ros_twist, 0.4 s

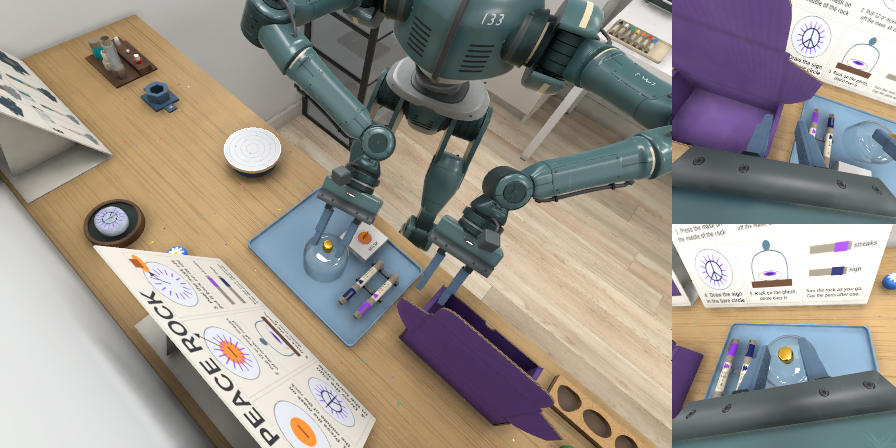R 595 -39 87, 77 -4 -64, -5 -100 1, 40. L 603 166 121, 69 -13 -71, -19 -98 -1, 32. Base. Camera 925 64 743, -50 -14 -86, -43 90 10

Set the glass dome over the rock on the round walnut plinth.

right_twist: {linear: {x: 0.000, y: 0.000, z: -0.001}, angular: {x: 0.00, y: 0.00, z: 0.00}}
right_gripper: {position: 0.002}
left_twist: {linear: {x: 0.000, y: 0.000, z: 0.000}, angular: {x: 0.00, y: 0.00, z: 0.00}}
left_gripper: {position: 0.032}
cmd_vel: {linear: {x: 0.000, y: 0.000}, angular: {z: 0.000}}
